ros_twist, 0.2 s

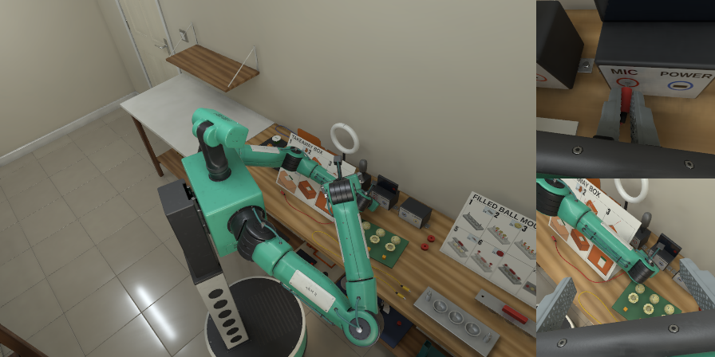R 435 -188 1327, 46 68 -58, 89 -36 28, 110. L 738 8 869, 63 39 -67, 30 -92 -26, 11. Base. Camera -69 -954 2247, 21 69 -69, 91 -40 -12

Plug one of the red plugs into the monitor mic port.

right_twist: {linear: {x: 0.000, y: 0.000, z: 0.000}, angular: {x: 0.00, y: 0.00, z: 0.00}}
right_gripper: {position: 0.110}
left_twist: {linear: {x: 0.024, y: 0.012, z: -0.002}, angular: {x: 0.00, y: 0.00, z: 0.00}}
left_gripper: {position: 0.000}
cmd_vel: {linear: {x: -0.001, y: -0.001}, angular: {z: 0.00}}
